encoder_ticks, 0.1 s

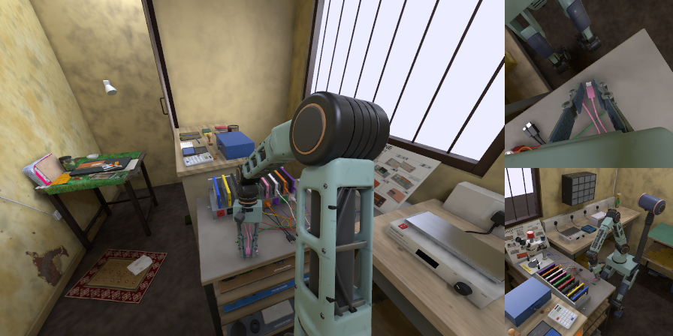R joints 29 22 30 114 -5 63 -157, 378 1 845, -29 10 -95, 33 94 0, 27. Torso joints 227. Base. Camera 6 107 1390, 83 -27 -48, -31 -95 0
2381,2299,2393,3348,1986,2769,266,27,227,0,0,2048

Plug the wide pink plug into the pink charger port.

2380,2304,2392,3343,1985,2772,265,49,227,0,0,2048
